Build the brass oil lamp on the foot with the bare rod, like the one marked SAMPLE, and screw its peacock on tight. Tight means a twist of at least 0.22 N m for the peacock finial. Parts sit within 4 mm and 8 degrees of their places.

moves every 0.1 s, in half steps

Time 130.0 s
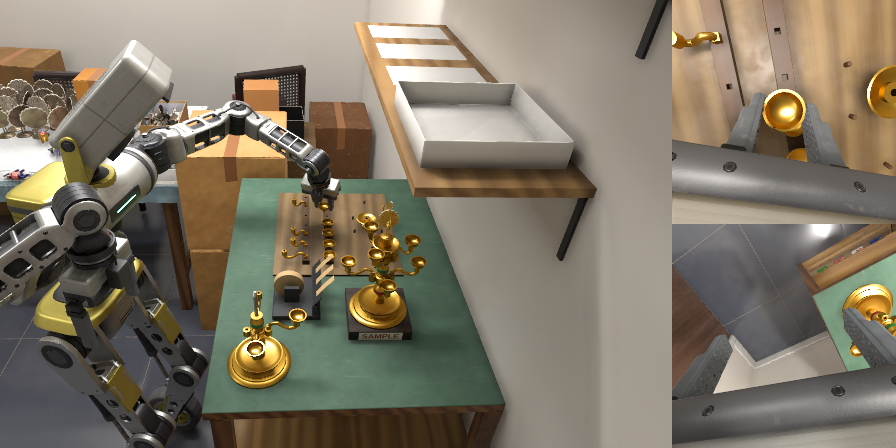C535 R417651401500600500521500598110e363630366 L504716587512593535595500467037e436650603

L472460404498522500500
L470464404498524500500e512480488
L468468403498524500500
L468470401500524500500
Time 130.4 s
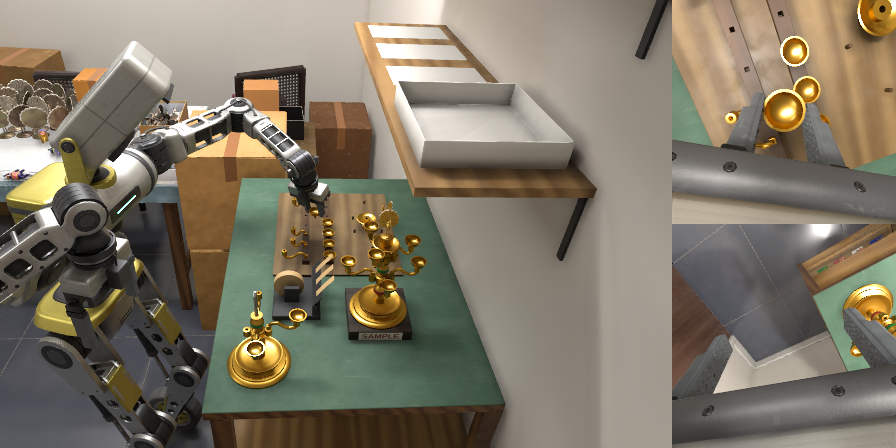C535 R417651401500600500521500598110e364630366 L496707564519593532587499451037e439646601

L470470402498526500500
L470470402498526500500
L468472399498526500500
L468474399500526500500e536474453
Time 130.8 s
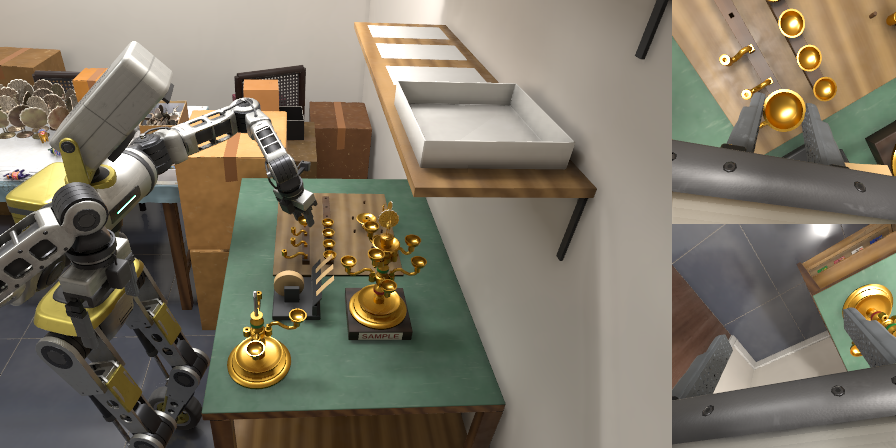C535 R417651401500600500521500598110e364630366 L489701543526593527576498435037e446644593

L468476399498526500500
L468476399498524500500
L468476399498526500500
L468478399498526500500
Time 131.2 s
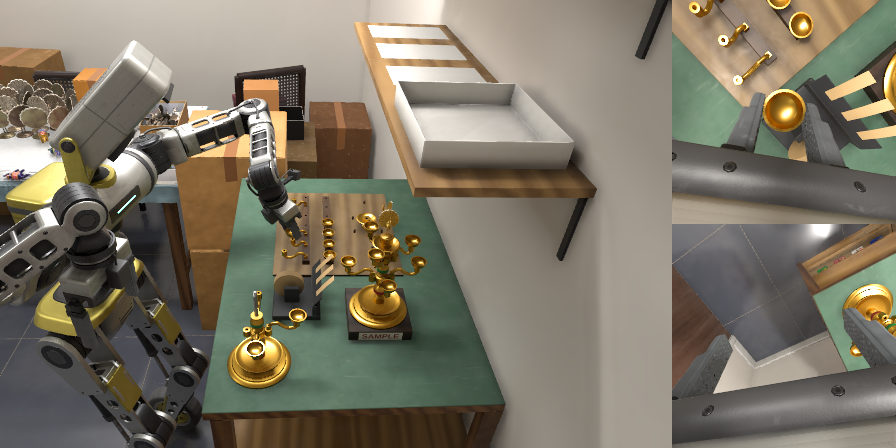C535 R417651401500600500521500598110e363630366 L482695521531593521562497422037e454639580

L468478399498526500500
L466480399498526500500e525478421
L469480397498526500500
L469482397498526500500
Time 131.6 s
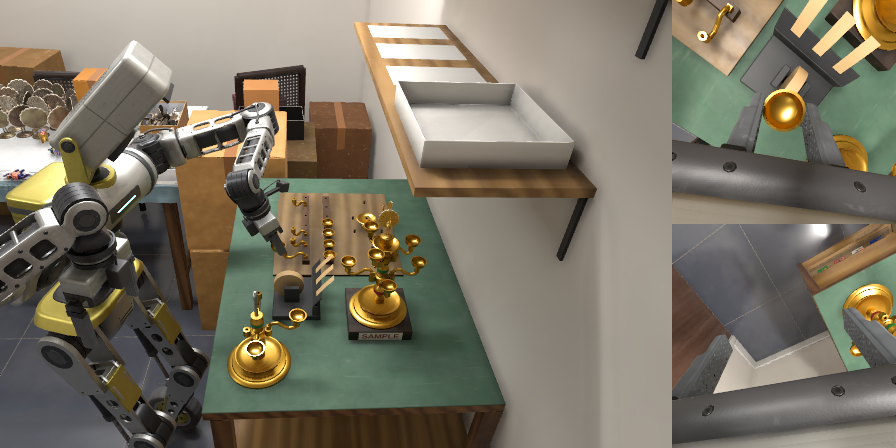C535 R417651401500600500521500598110e363630366 L475691499534593514546496411037e459635563

L469484397498526500500
L467488397498524500500
L466492399498520500500
L469500406498514500500
